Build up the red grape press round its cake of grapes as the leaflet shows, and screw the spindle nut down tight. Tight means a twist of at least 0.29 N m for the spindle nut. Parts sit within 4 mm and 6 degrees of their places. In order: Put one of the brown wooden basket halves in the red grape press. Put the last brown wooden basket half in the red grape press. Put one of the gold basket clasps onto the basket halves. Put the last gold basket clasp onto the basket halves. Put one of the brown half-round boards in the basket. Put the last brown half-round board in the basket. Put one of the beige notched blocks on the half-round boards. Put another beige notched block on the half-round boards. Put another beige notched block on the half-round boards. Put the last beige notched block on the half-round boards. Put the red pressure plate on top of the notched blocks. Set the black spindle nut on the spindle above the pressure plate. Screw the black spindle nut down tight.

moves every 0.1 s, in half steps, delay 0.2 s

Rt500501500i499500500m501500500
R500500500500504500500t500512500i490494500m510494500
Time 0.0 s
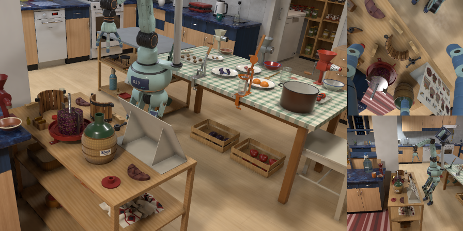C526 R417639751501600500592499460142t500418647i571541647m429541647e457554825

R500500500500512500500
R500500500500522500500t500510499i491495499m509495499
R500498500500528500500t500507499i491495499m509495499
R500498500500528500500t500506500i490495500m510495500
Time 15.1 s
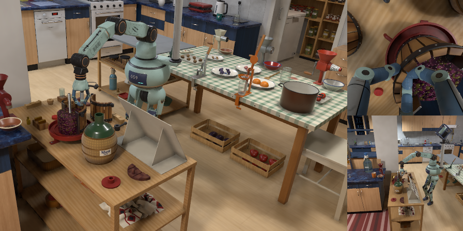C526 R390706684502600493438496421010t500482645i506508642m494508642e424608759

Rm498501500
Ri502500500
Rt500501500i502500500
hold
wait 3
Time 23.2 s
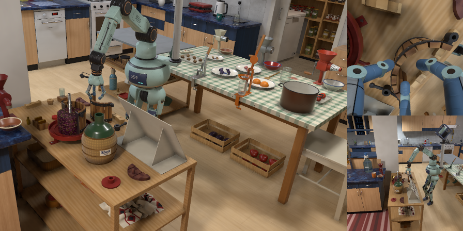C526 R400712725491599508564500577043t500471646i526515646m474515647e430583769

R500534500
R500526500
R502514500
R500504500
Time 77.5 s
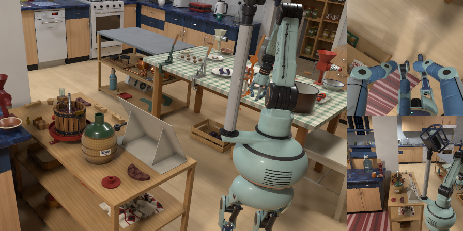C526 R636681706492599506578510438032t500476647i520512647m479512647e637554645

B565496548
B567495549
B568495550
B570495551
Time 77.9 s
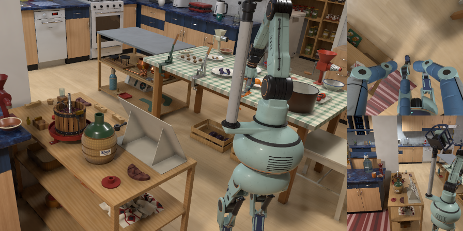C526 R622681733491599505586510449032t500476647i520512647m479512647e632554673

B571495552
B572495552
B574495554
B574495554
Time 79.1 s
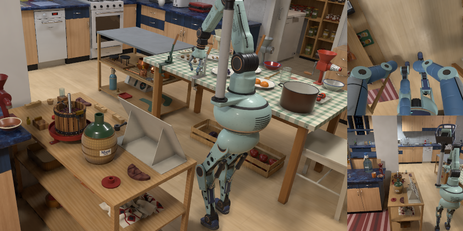C526 R546681809490599499599510498032t500476647i520512647m479512647e581554765

B569495551
B567495549
B565495547
B562495545
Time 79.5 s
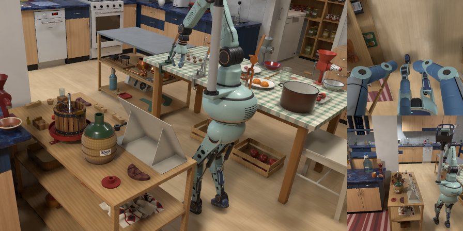C526 R516681824490599498599510514032t500476647i520512647m479512647e558554785

B560495544
B558495543
B555496541
B552496538
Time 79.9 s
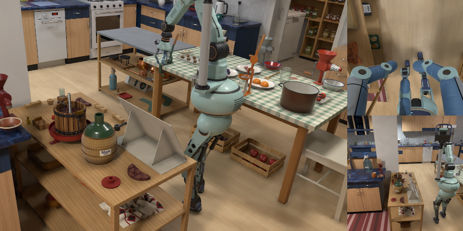C526 R491681832490599497596510526032t500476647i520512647m479512647e541554797

B549496536
B547496534
B543496531
B540496529
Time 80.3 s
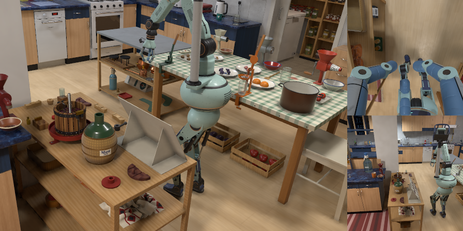C526 R466681837491599495592510537032t500476647i520512647m479512647e520554808

B535496526
B531497523
B528497521
B525498518
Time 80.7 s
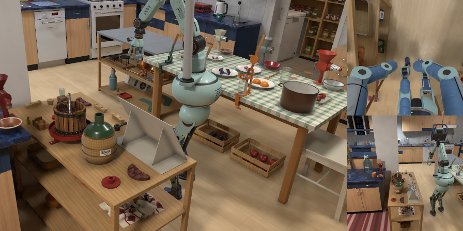C526 R446681839492599495589510545032t500476647i520512647m479512647e503554814

B521498515
B517498512
B513498510
B508499507
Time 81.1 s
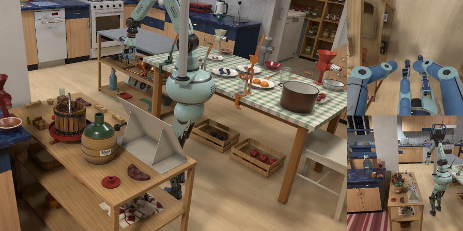C526 R434681839492599494586510550032t500476647i520512647m479512647e492554817

B504500503
hold
hold
hold
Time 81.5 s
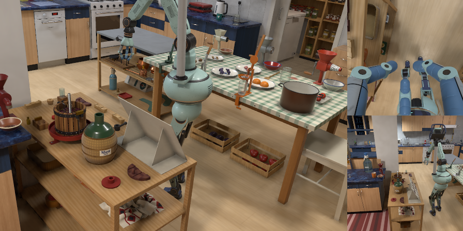C526 R430681838492599494585510552032t500476647i520512647m479512647e488554819

hold
hold
hold
hold
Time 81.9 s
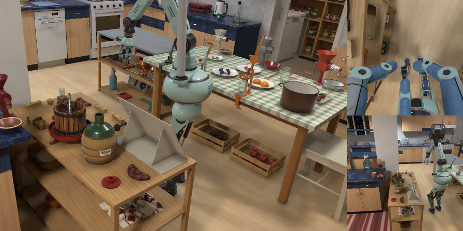C526 R430681838492599494585510552032t500476647i520512647m479512647e488554818

B501500502
B503499508
B506497516
B510495525
B513494534
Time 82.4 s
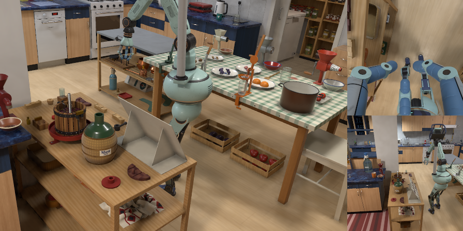C526 R429681837492599494584510553032t500476647i520512647m479512647e487554818

B516493541
B519492549
B522491555
B525490562
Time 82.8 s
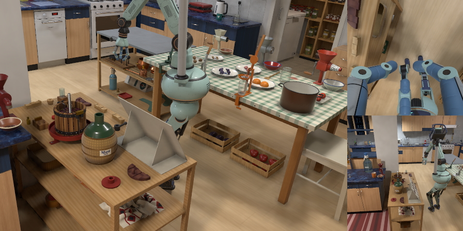C526 R419681829493599493576510564032t500476647i520512647m479512647e479554818

B526489567
B528489570
B530489575
B531488578
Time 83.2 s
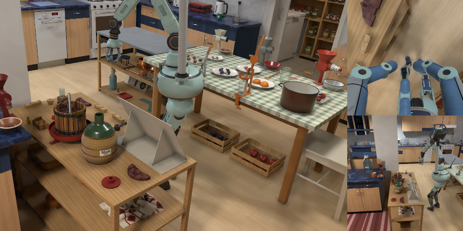C526 R407681816494599492564510576032t500476647i520512647m479512647e470554816

B532488580
B532488581
B532488581
B531488579
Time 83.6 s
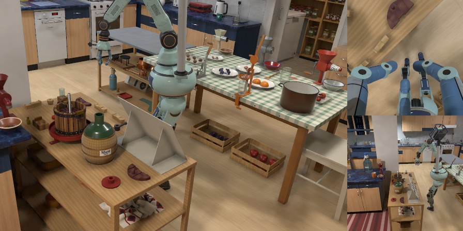C526 R394681793497599490541510591032t500476647i520512647m479512647e453554809

B531488578
B530488575
B528488572
B526489567
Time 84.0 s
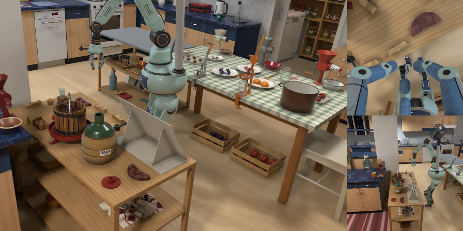C526 R389681773499599490521510597032t500476647i520512647m479512647e445554802

B525490563
B522491556
B519492549
B516493542
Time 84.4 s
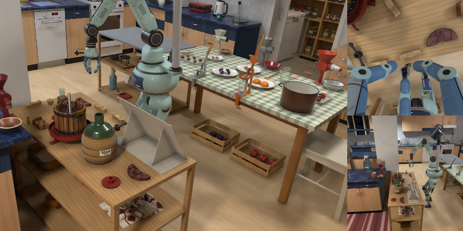C526 R388681751501599490499510599032t500476647i520512647m479512647e435554790

B514494535
B511496527
B507497518
B503498509
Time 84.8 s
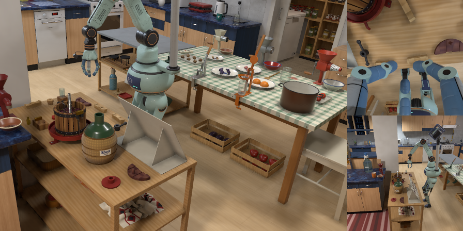C526 R389681741502599490489510599032t500476647i520512647m479512647e432554786

hold
hold
hold
hold
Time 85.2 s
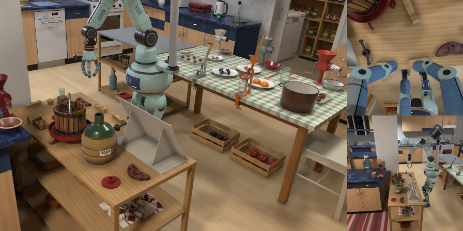C526 R390681738502599490486510599032t500476647i520512647m479512647e431554784

R487508493500496502500t500497500i503501500m498501500
R474516485498494502500
R458528473497490504500i502501500
R442538464496484507500
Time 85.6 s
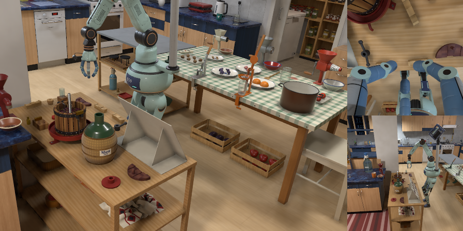C526 R388682737502599490484510598034t500475647i522512647m478513647e430554783

R429546457494480509500
R423550454494480509500
R421552454494480509500
R421552454494480511500
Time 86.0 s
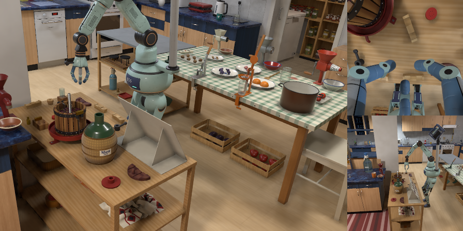C526 R375691729499599487472512595037t500473647i523513647m477513647e421562776

R421550454494480511500
R419550454494478511500
R419552454494478511500
R420552452494480511500
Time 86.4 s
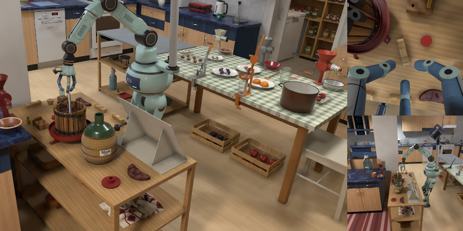C526 R357702718495598483457514589037t500473647i523513647m477513647e409577769

R422550452494480511500
R422550452494480511500
R420552452494480511500
R421552454495480513500
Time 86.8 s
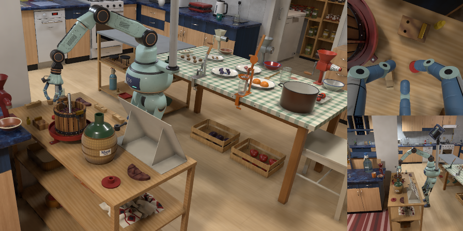C526 R340713707491597478442513580037t500473647i523513647m477513647e399595763

R432550462496482511500
R447548469494486509500
R469542482
R487532491497498504500
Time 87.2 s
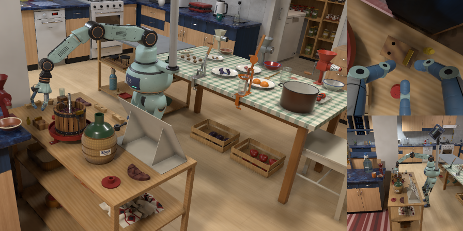C526 R324725698488596474430511571037t500473647i523513647m477513647e392618760

R496516497
hold
hold
R500510502
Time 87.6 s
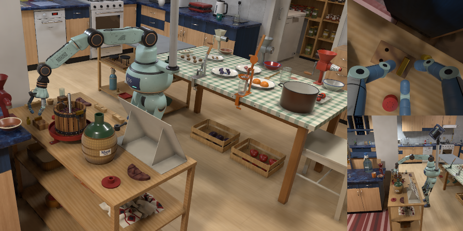C526 R322730696487595472429511569037t500473647i523513647m477513647e391630760

R499520504
R497528504
R498532502t500507500i495497500m506497500
R500530500t500513500i490494500m511494500
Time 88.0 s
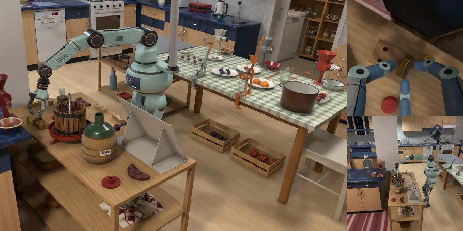C526 R321733697487595472429511569037t500473647i523513647m477513647e391631760

R500522500t500513500i490494500m511494500
R500512498t500503498i497498498m503498498
Rt500506496i493496496m507496496
Rt500511494i490494494m509493494
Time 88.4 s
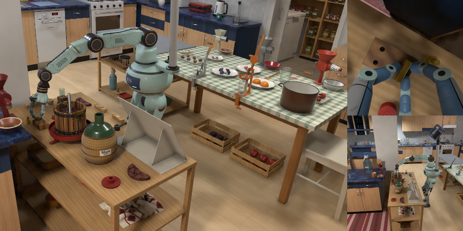C526 R321739697487595472429511569017t500484648i515509647m486509647e390637760

R502500498t500512495i489493495m510492495
Ri493493496m507493496
Rt500511495i497493497m504493496
Rt500510495i494494496m507493495
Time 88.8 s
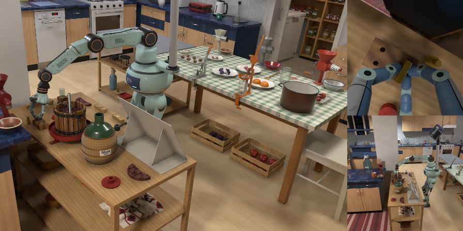C526 R322739696487595472429511569010t500484646i508508644m491508644e391638760

hold
hold
R500484500
R500464500
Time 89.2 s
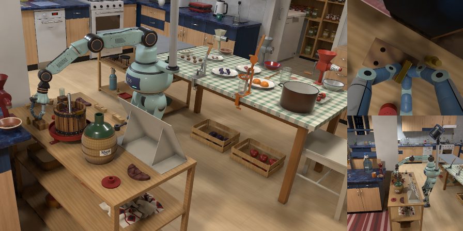C526 R322739696487595472429511569009t500484646i507508643m493508643e391637760

R504438499
R513420496500500502500
R526406493
R539402489498498502500
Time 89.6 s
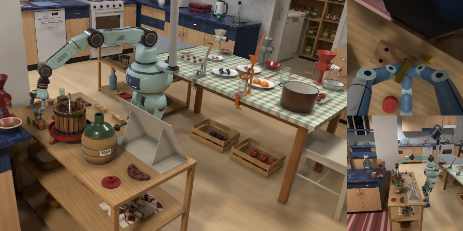C526 R323727696486595471429510569009t500484646i507508643m493508643e391624760

R545404489496498501500
R549404487496498501500
R554408484496498501500
R563414482496498501500
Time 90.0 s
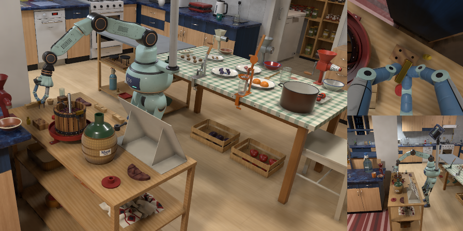C526 R331708694484594469428511568009t500484646i507508643m493508643e396606760

R576430478496496501500
R584448478496498501500
R582470477496498499500
R571486479498498500500
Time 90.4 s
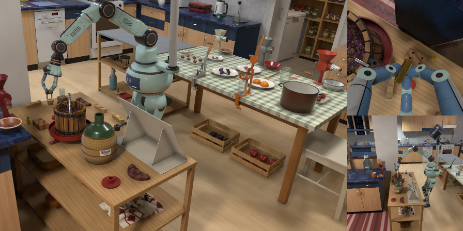C526 R346691690483592465426512567009t500484646i507508643m493508643e407586762

R547504487498498500500
R525512495
R509510498
hold
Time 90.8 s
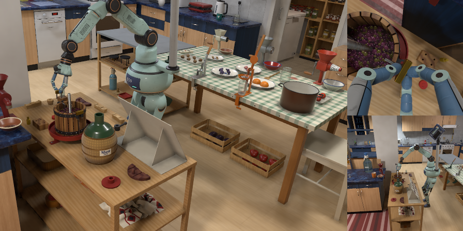C526 R359689687483591463426513566009t500484646i507508643m493508643e415578761

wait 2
R500502500
R502506500496502499500
R502510502495502497500
R502510502495502497500
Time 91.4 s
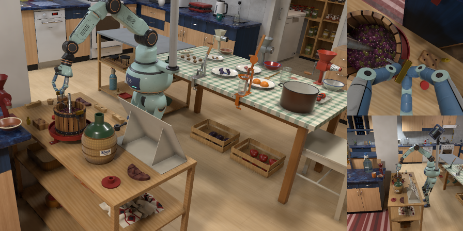C526 R360690686484591463426513565009t500484646i507508643m493508643e415579760

R502512502
R500512500
R500510500
R500510500
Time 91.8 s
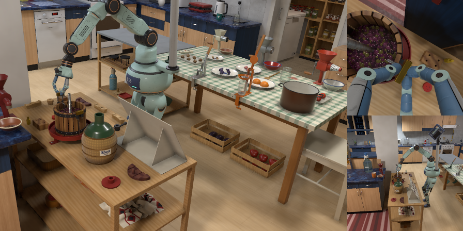C526 R360692687485590460427517566009t500484646i507508643m493508643e414579761

R502512502
R500500500
R500496500
hold
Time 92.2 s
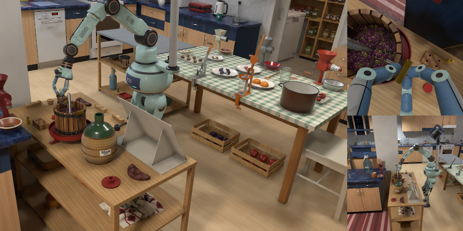C526 R360694687484590460427517566008t500484646i507508643m494507643e414580760

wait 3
R502500500
R502502500
R500506500
R500506500498502500500
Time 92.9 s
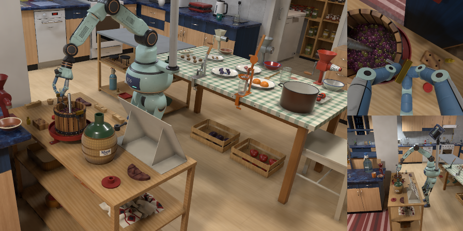C526 R360694687485590460427517566008t500484646i507507643m494507643e414580760

R500508500
hold
hold
R504504503m503494497
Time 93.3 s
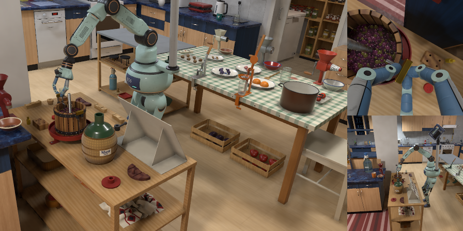C526 R360694686484590459427518567008t500484646i507507643m494507642e414580760

R504502501
hold
R500502498
R498500498
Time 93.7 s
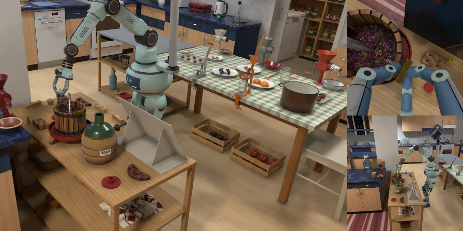C526 R360694687484590459427518567008t500484646i507507643m494507642e414580760

R496502499
R498500502
hold
R500502502
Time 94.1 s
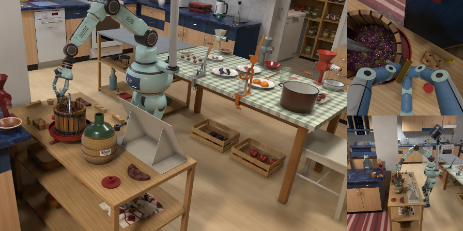C526 R360694686484590459427518566008t500484646i507508643m494507642e414580760

R498504502
hold
R500506500
R502506500
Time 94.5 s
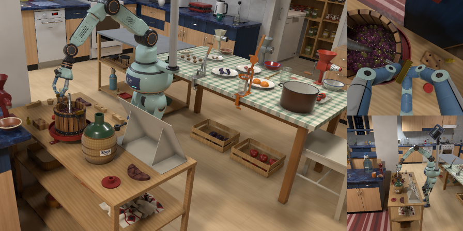C526 R360694687484590459428518567008t500484646i507508643m494507642e413580760

hold
R504502503
R502502500
R500504498
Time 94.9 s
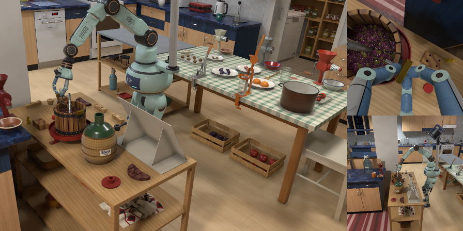C526 R360694687484590459428518567008t500484646i507508643m494507642e414580760

R500506500
R500506500
R500508500
R502506500
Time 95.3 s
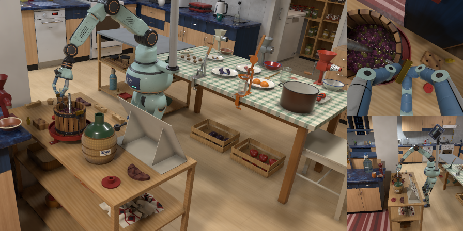C526 R360694687484590459428518567008t500484646i507508643m494507642e413580760

R506504501
R504504501
hold
R500506500
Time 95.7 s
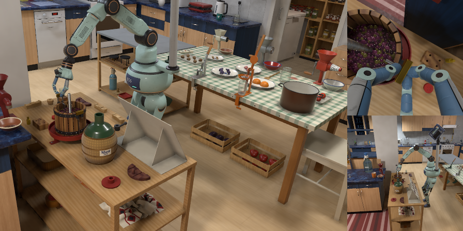C526 R360694687484590459428518567008t500484646i507508643m494507642e414580760

R500506498
R500508500
R504506501
R504504499
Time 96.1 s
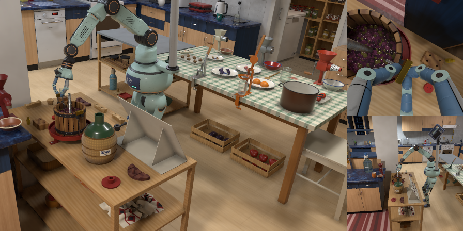C526 R360694687484590459428518567008t500484646i507508643m494507642e414580760

hold
R500504498
R500506498
hold
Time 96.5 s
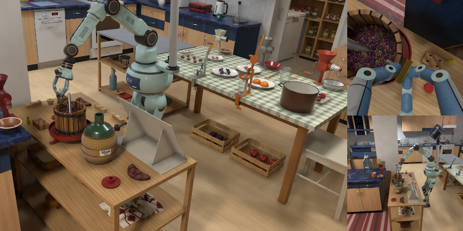C526 R360694686484590459428518567008t500484646i507508643m494508642e414580760

R502506500
R504504501
R502504498
R501504496
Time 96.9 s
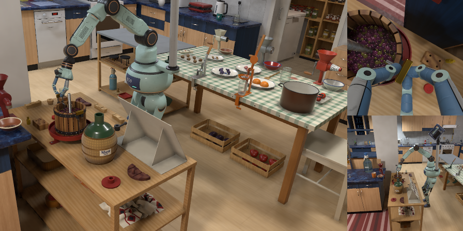C526 R360694686484590459427518567008t500484646i507508643m494508642e414580760

R500506498
hold
R502506500
R502508500
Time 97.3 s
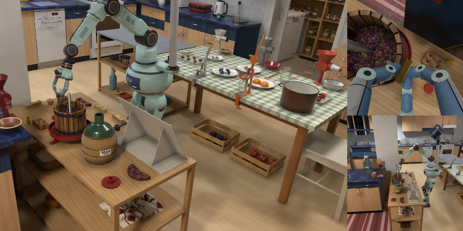C526 R360694686484590459427517567008t500484646i507508643m494508642e414581760

hold
R500508500
hold
hold
hold
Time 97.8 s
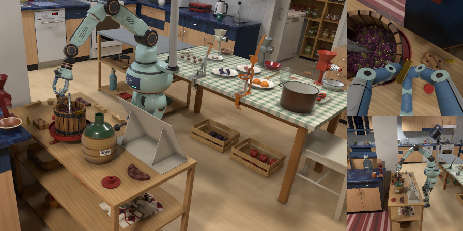C526 R360695686484590459427518567008t500484646i507507643m494508642e414581760

R502506498
R502502500
R502504500
R500502498
R498500498
